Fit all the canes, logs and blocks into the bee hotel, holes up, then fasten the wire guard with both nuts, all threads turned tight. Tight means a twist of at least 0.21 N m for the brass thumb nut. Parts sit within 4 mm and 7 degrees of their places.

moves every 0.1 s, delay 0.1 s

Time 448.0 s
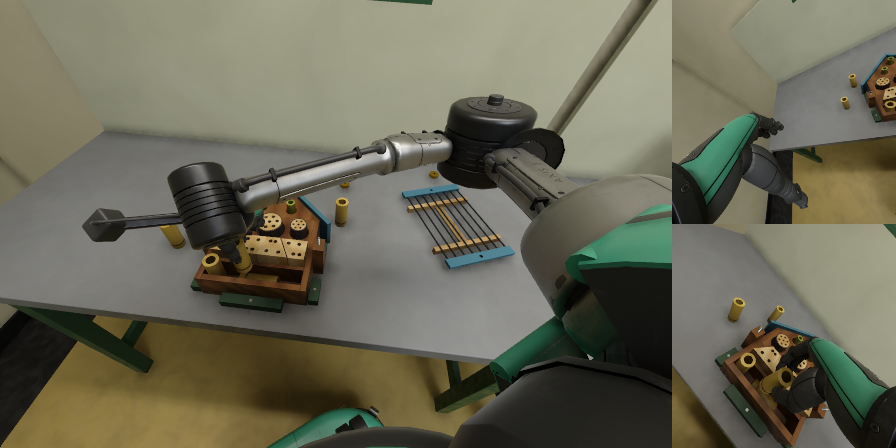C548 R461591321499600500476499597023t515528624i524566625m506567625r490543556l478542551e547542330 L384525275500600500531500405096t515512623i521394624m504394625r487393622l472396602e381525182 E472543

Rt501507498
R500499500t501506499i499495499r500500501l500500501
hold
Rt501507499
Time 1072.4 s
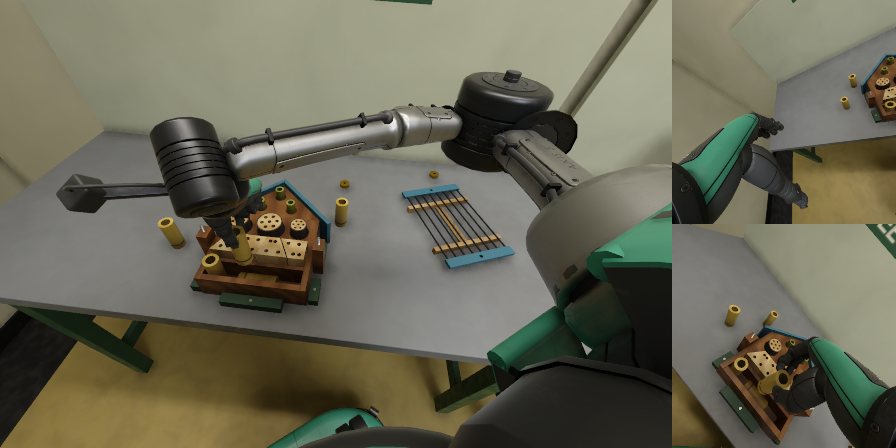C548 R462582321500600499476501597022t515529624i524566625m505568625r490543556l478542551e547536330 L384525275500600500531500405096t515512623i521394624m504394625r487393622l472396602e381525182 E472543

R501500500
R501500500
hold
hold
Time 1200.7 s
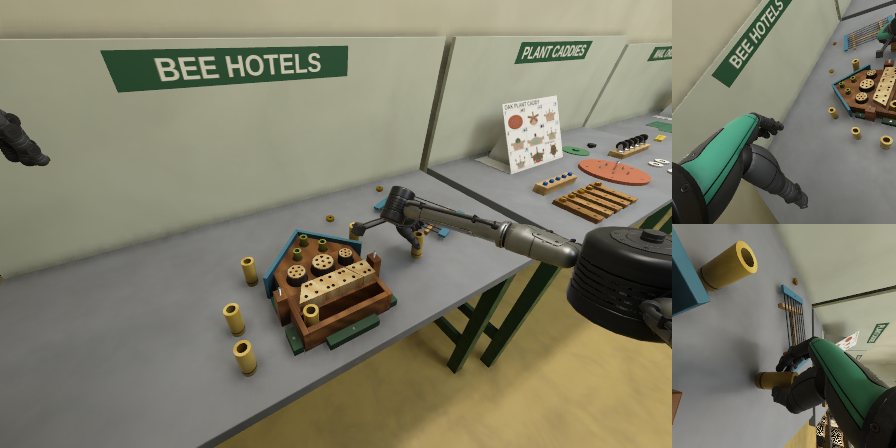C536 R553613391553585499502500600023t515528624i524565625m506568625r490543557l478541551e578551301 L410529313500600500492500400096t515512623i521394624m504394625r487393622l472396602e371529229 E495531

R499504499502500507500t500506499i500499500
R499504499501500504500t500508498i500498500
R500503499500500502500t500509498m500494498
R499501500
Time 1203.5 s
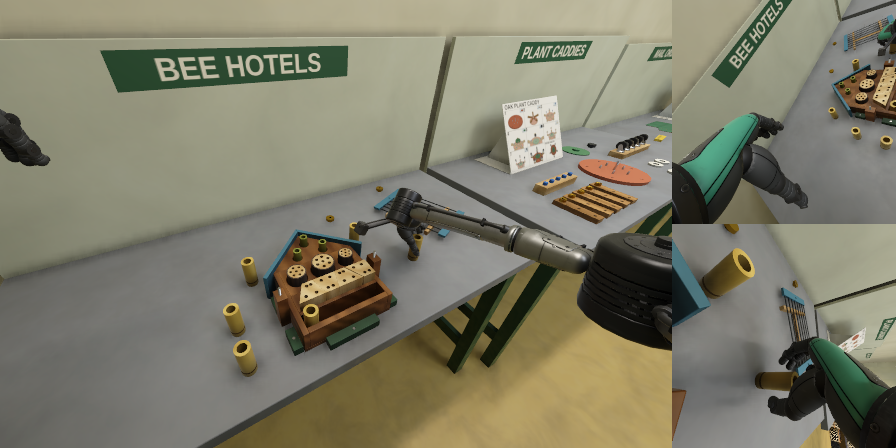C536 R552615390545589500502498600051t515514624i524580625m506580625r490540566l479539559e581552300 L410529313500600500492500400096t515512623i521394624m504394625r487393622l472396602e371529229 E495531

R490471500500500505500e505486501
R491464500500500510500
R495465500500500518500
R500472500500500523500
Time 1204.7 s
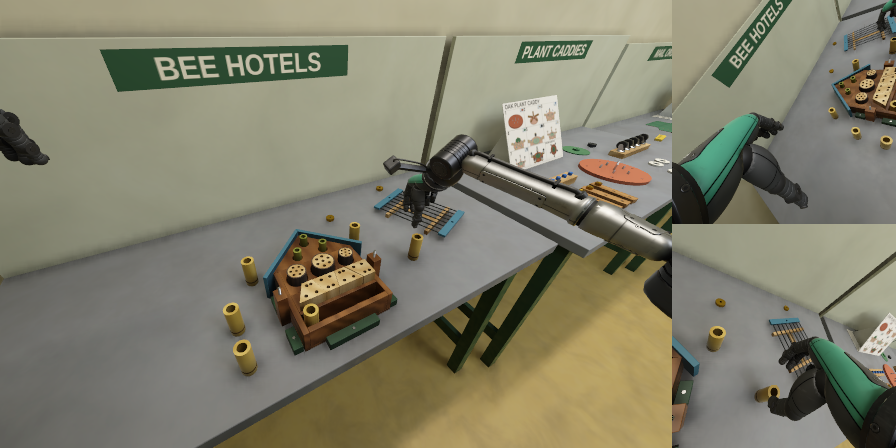C536 R547592390500600501503499600051t515514624i524580625m506580625r490540566l479539559e594545294 L410529313500600500492500400096t515512623i521394624m504394625r487393622l472396602e371529229 E495531

R495501494500499500500t500501500i500499500m500499500
R487501488t500505500i500497500m500497499r500500499l500500499
R474500477499498500500t500502500i500498500m500498500r499500500l501500500e504498497
R463499468499496500500t500502500r499500500e503498498
R455499460500495500500t500506500i500497500m500497500r500500499l500500499e501500499
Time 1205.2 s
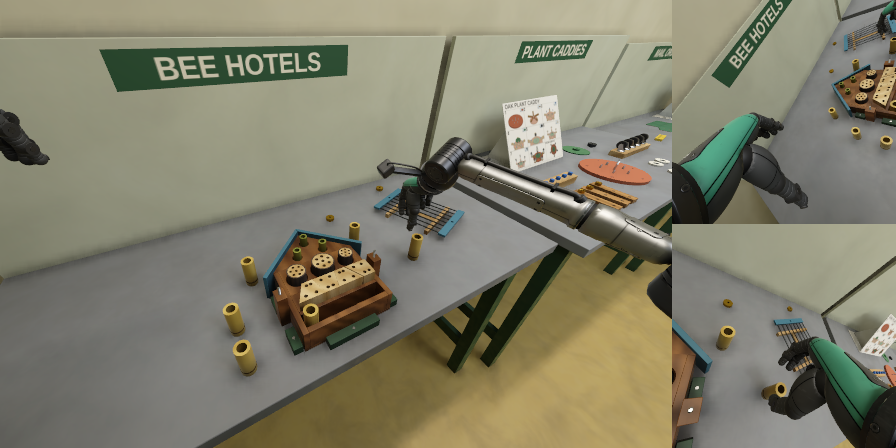C536 R542592385500600500501500600046t515517624i524578625m506578625r490540566l479539559e595546293 L410529313500600500492500400096t515512623i521394624m504394625r487393622l472396602e371529229 E495531

R451501457500495500500t500501500i500499500m500499500r501500500l500500501e498503501
R449501456499494500500t500505500i500496500m500497500r501500499l500500499e493503504
R449501456499493500500t500498500i500499500m501500500r500500501l500500501e489503507
R449500457499493500500e486503508
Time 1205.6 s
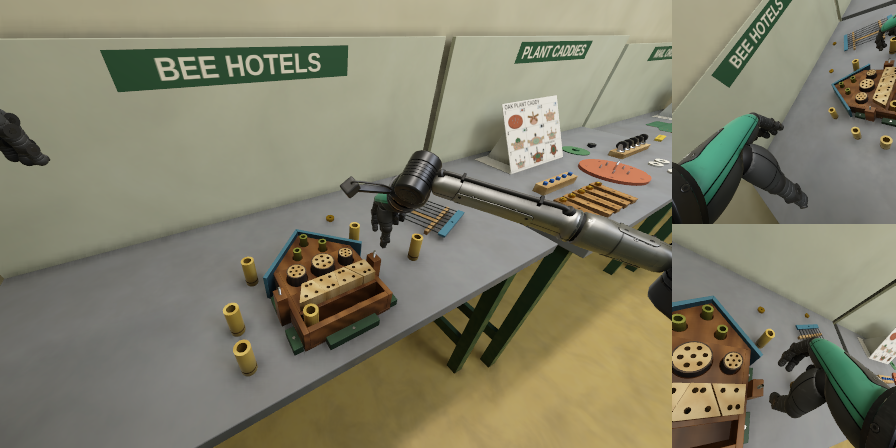C536 R522592369500600500494500600041t515520624i524576625m506576625r490540565l479539559e594546294 L410529313500600500492500400096t515512623i521394624m504394625r487393622l472396602e371529229 E495531

R449501456499493500500i500501500m500501500e482504510
R449500456499493500500e478504511
R449500456500493500500e474504512
R449500456500493500500e470504513
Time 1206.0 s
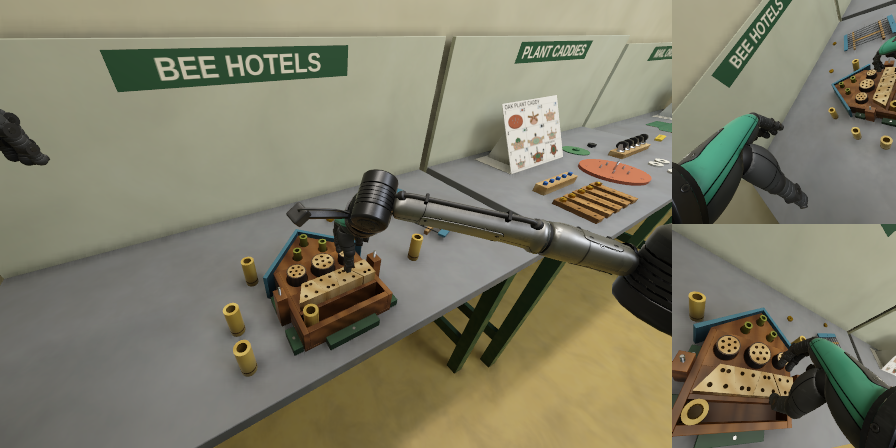C536 R502592350500600500484500599043t515518624i524576625m506576625r490540566l478539560e587548298 L410529313500600500492500400096t515512623i521394624m504394625r487393622l472396602e371529229 E495531

R450500456499494500500e466504513
R450500457499494500500e462506511
R450500457499494500500e458504510
R451503457500494500500e456504507
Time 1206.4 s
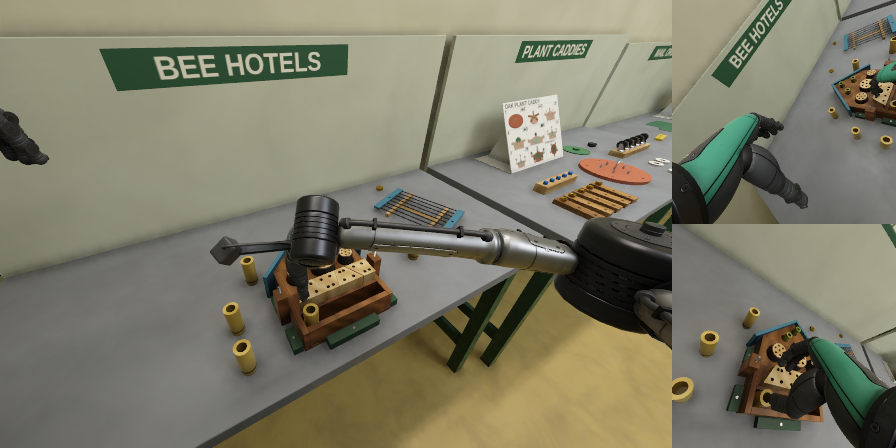C536 R481592332500600500475500597043t515518624i524576625m506576625r490540566l478539560e573549303 L410528313500600500492500400096t515512623i521394624m504394625r487393622l472396602e371529229 E495531

R454506459500495500500e456505505
R462512467500496500500
R473519477
R486517488
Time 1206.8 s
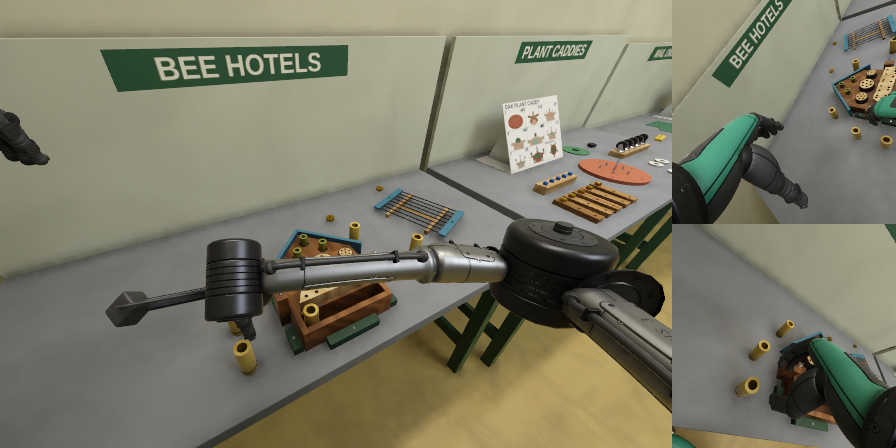C536 R463595316501600500468500595043t515518624i524576625m506576625r490540566l478539560e556552305 L410529313500600500492500400096t515512623i521394624m504394625r487393622l472396602e372529229 E495531

R495512495
R500507499
R501504500
hold
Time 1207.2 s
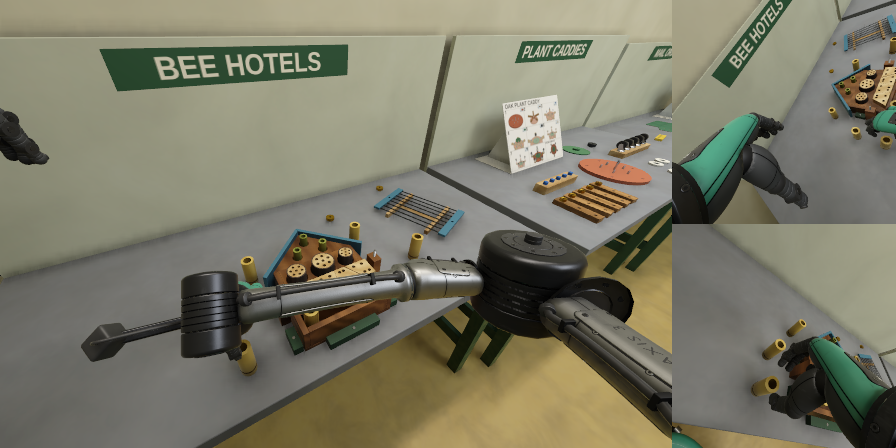C536 R459600313500600500468500595043t515518624i524576625m506576625r490540566l478539560e552554304 L410528313500600500492500400096t515512623i521394624m504394625r487393622l472396602e371529229 E495531

hold
R500500500
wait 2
R501505500500499501500t500502500i500498500m500499500
R501511500t500507499i500496499m500497499r500500498l501500498
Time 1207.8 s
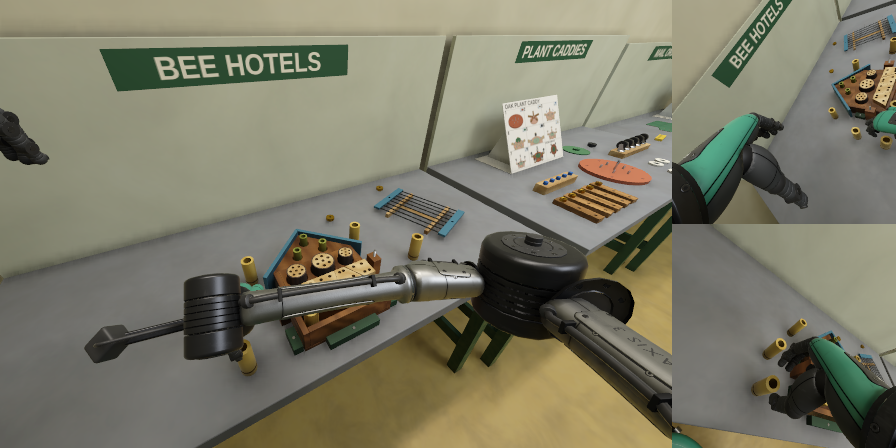C536 R459601313500600500468500595043t515518624i524576625m506576625r490540566l478539560e552555304 L410528313500600500492500400096t515512623i521394624m504394625r487393622l472396602e371529229 E495531

R501516500t500503500i500497500m500496500r500501500l501500500
R501516500t500503500i500498500m500498500r500500499
R501513500t500499501r500500501l500500501
R500509500
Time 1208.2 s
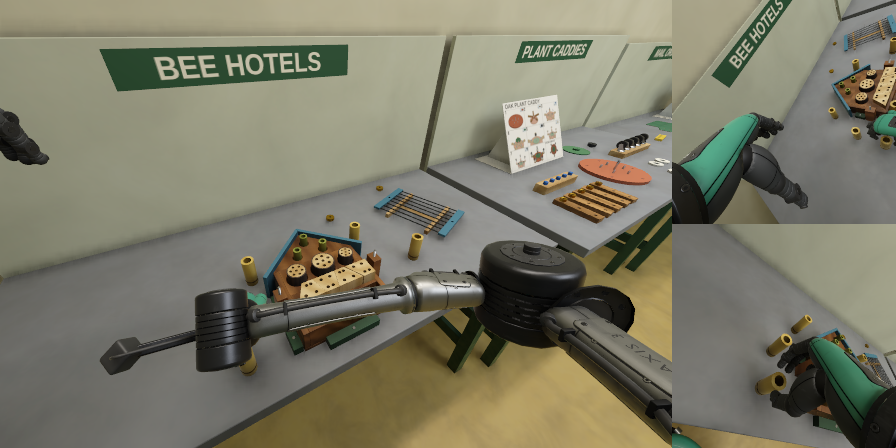C536 R460607313500600500467500594035t515522624i524572625m506573625r490540566l479539559e553557303 L410528313500600500492500400096t515512623i521394624m504394625r487393622l472396602e371529229 E495531

R500504500t500506499i500497499m500496499r500500499l500500499
Rt500501500i500499500m500500501r499500500l501500500
Rt500506499i500497500m500498500r500500499l500500499
Rt500500501i500500501r500500501l500500501
Rt500503500i500496500m500495500
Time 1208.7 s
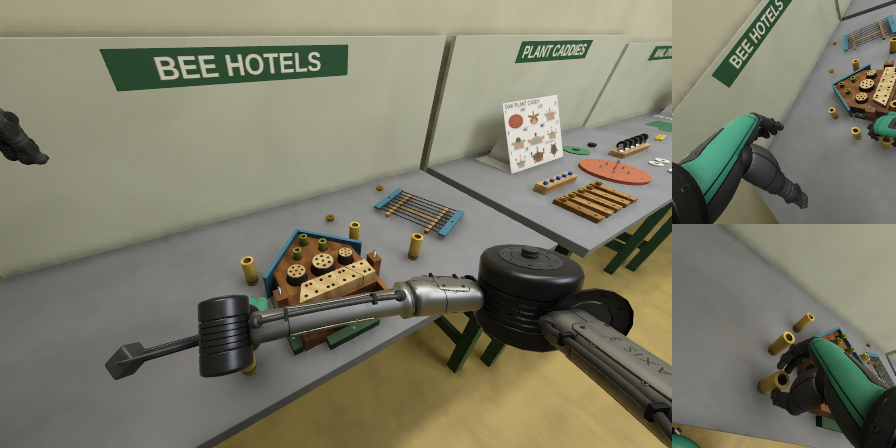C536 R460609313499600500467500594030t515526624i524570625m506571625r490540565l479539559e553559303 L410528313500600500492500400096t515512623i521394624m504394625r487393622l472396602e371529229 E495531

Ri500496500
Rt500502500i500496500m500496500
Rt500505499m500499499r500500499l500500499
Rt501510498i499497499m500497499r500500497l501500497
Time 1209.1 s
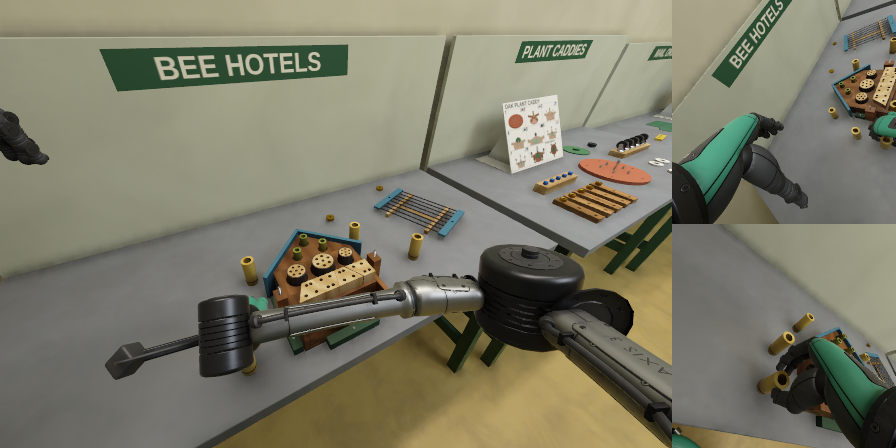C536 R460609313499600500467500594026t515526624i524567626m506567625r490540566l479539560e553559303 L410528313500600500492500400096t515512623i521394624m504394625r487393622l472396602e371529229 E495531

Rt501515496i499495498m500496498
Rt501513497m500495498r500500497l501501497
Ri499493498m500493498r500500497l501500497
Rt501512497i499492498r500500497l501500498
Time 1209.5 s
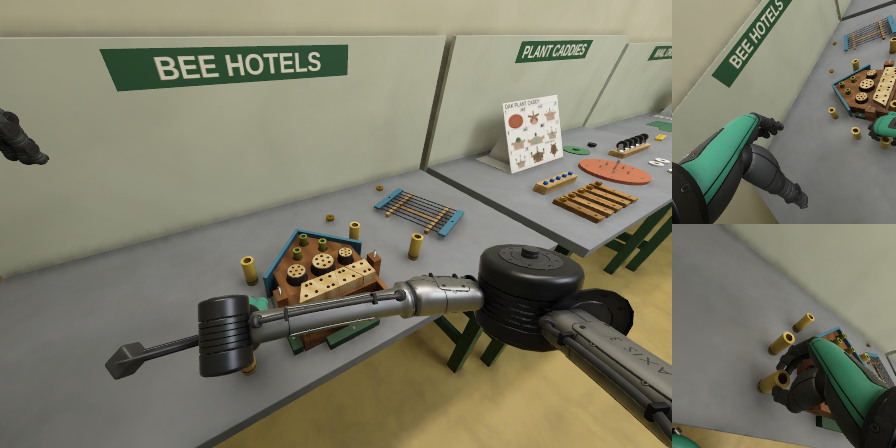C536 R460609313499600500467500594023t515529624i524567625m506568625r490540563l479539556e553559303 L410528313500600500492500400096t515512623i521394624m504394625r487393622l472396602e371529229 E495531

Rr500500497l500500498
Ri499493499r500500497l500500498
hold
Rt501510497i499494498m500495498r500501497l500501498
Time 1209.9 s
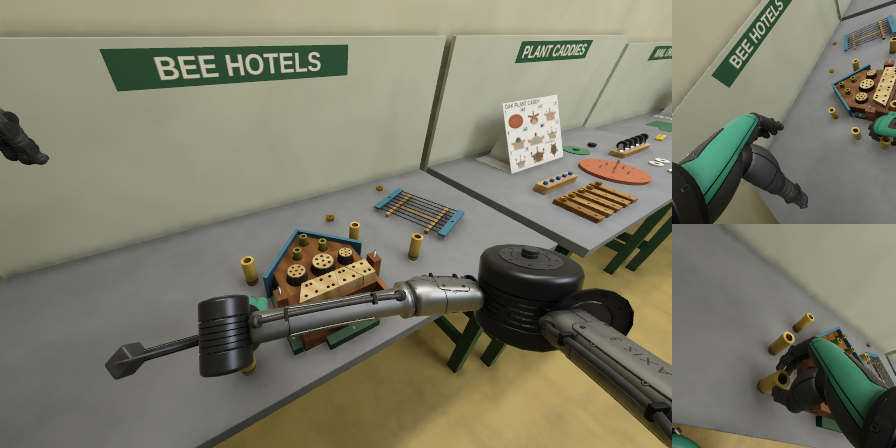C536 R460609313499600500467500594023t515529624i524566625m506567625r490540559l479539554e553559303 L410528313500600500492500400096t515512623i521394624m504394625r487393622l472396602e371529229 E495531

Rt501509498i499495499
Rt501508498i499496499m500496499
Rr500501499l500501499
R500497500m500497499
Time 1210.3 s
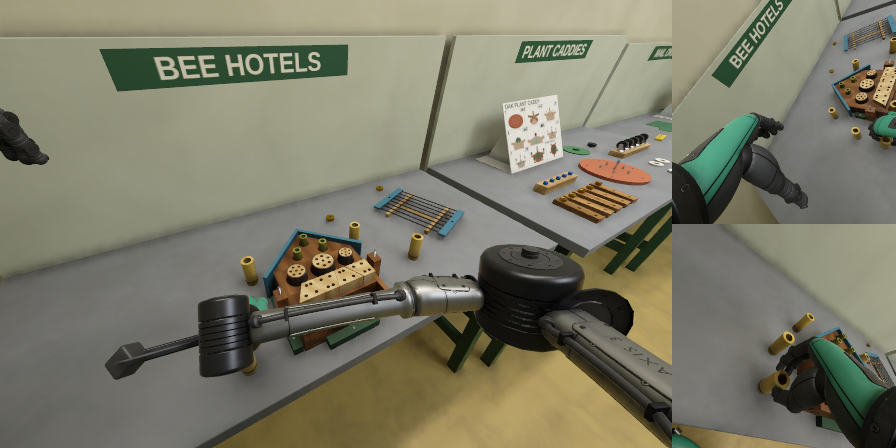C536 R460609313499600500467500594023t515528624i523566625m506567625r490541557l479540552e553559303 L410528313500600500492500400096t515512623i521394624m504394625r487393622l472396602e371529229 E495531

R500492500i500496499r499501499l500501499e499493502
R500481500
R500468500t500507498r500502499
R501455500
